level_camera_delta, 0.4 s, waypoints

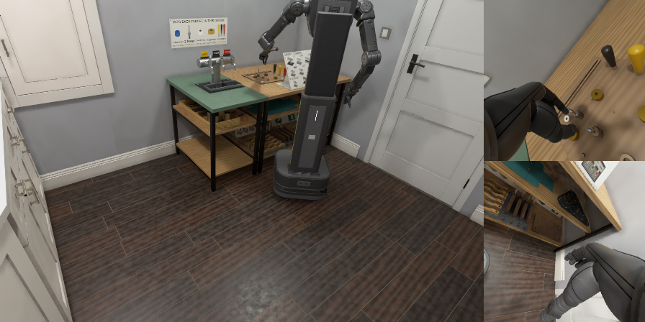R 876 794 2101, 18 98 -8, -6 10 99, 81, tips 13 -10 103, 18 89 104, 3 90 105, -11 90 102, -24 88 86. L 227 609 2529, 0 100 0, 32 0 -95, 10, tips 13 -23 104, 13 -56 106, 5 -36 62, -9 -34 55, -18 -33 50. Base. Camera 1515, 3 55 84, 100 -5 0

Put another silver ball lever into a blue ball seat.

Rt500500500i500500500m500500500r500500500l500500500 L500583498500507500499t500501500i500500500m500500500r500500499l500500500 B500500500
